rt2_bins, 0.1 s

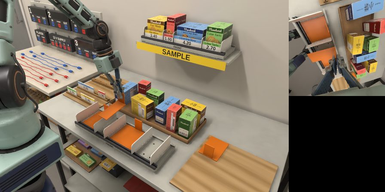R 462 18 181, 9 -27 -96, 100 1 9, 3. Base. Camera -111 -559 665, 67 52 -52, 61 -79 -1

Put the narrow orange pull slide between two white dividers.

0 128 130 122 128 128 128 255 128 128 128
